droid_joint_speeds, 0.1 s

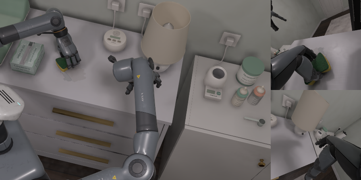R joints 99 42 -69 81 -108 82 -119, 606 34 206, 0 0 -100, 100 0 0, 96, tips 17 -13 122, 29 106 124, 6 107 125, -18 107 121. L joints 6 77 1 101 114 -86 -71, 467 402 19, 1 -1 -100, -10 100 -1, 40, tips 17 -18 124, 26 -75 125, 6 -74 125, -15 -74 121. Torso joints 578. Camera 36 -552 1410, 37 40 -84, 83 -54 11

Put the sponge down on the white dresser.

[-0.01, 0.00, 0.00, -0.01, 0.00, -0.01, -0.01, 0.00, 0.000, 0.000, 0.000, 0.000, 0.000, 0.000, 0.000, 0.000, 0.000, 0.000, 0.000, 0.000, -0.72, 0.11, 0.54, 0.50, 0.11, 0.18, 0.10, 0.74, 0.000, 0.000, 0.000, 0.000, 0.000, 0.000, 0.000, 0.000, 0.000, 0.000, 0.000, 0.000, 0.001]
